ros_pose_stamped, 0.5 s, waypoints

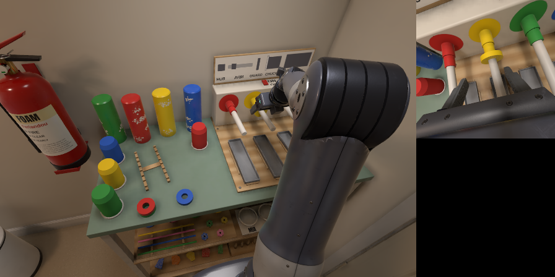R 593 -201 182, 58 0 -81, 1 -100 0, 76. Base. Head -12 44. Camera 21 135 637, 70 -15 -70, -21 -98 0
pose: {position: {x: 0.5926, y: -0.2013, z: 0.1815}, orientation: {x: -0.952, y: -0.006, z: -0.305, w: 0.000}}
gripper: {position: 0.0756}
base: {forward: 0.0000, left: 0.0000, turn_left: 0.000}
head: {pan: -0.210, tilt: 0.768}

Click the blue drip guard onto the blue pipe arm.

pose: {position: {x: 0.5106, y: -0.0803, z: 0.1847}, orientation: {x: -0.999, y: -0.005, z: -0.043, w: 0.000}}
base: {forward: 0.0003, left: 0.0001, turn_left: 0.000}
